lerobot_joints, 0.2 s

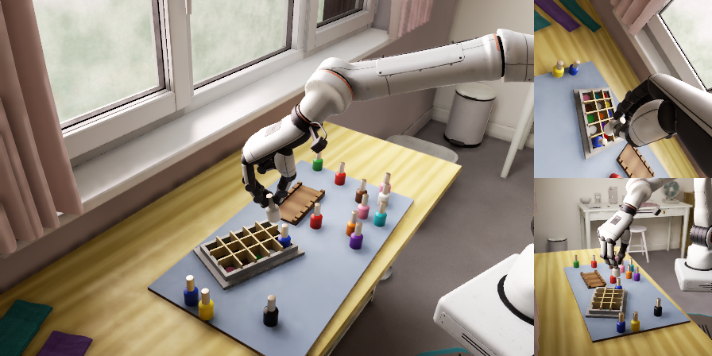R joints -45 9 99 -21 49 -10, 489 421 180, 0 -15 -99, 71 70 -11, 3, tips 21 55 176, 34 82 178, 8 77 177, -14 61 79, -31 59 72. Torso joints 345. Camera -210 923 782, 69 -48 -54, -55 -83 3
{"j1.pos": -45.1, "j2.pos": 8.6, "j3.pos": 98.7, "j4.pos": -20.7, "j5.pos": 48.9, "j6.pos": -10.2, "grip.pos": 2, "thumb_x.pos": 21.4, "thumb_y.pos": 55.2, "thumb_z.pos": 176.2, "index_x.pos": 34.2, "index_y.pos": 82.2, "index_z.pos": 177.9, "middle_x.pos": 8.4, "middle_y.pos": 77.3, "middle_z.pos": 177.5, "ring_x.pos": -14.2, "ring_y.pos": 61.0, "ring_z.pos": 79.4, "little_x.pos": -31.3, "little_y.pos": 59.5, "little_z.pos": 72.1, "t1.pos": 345.3}

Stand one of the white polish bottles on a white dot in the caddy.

{"j1.pos": -46.3, "j2.pos": 10.4, "j3.pos": 101.7, "j4.pos": -20.9, "j5.pos": 43.9, "j6.pos": -6.1, "grip.pos": 0, "thumb_x.pos": 22.4, "thumb_y.pos": 66.4, "thumb_z.pos": 172.4, "index_x.pos": 32.2, "index_y.pos": 73.5, "index_z.pos": 175.1, "middle_x.pos": 8.3, "middle_y.pos": 72.7, "middle_z.pos": 175.4, "ring_x.pos": -14.3, "ring_y.pos": 61.4, "ring_z.pos": 79.1, "little_x.pos": -30.7, "little_y.pos": 59.4, "little_z.pos": 72.1, "t1.pos": 345.3}
